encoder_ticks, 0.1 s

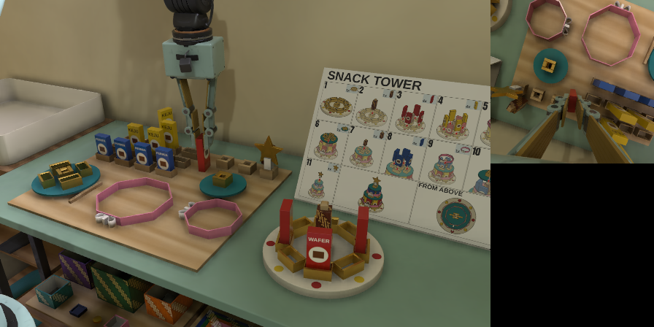R joints -3 31 113 0 37 -8, 715 40 94, 0 0 -100, -21 98 0, 17. Torso joints 19. Camera -140 -580 551, 77 45 -45, 49 -87 -4
2009,2396,3332,2046,2463,1952,17,19

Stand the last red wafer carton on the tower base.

2009,2390,3330,2046,2471,1951,13,19
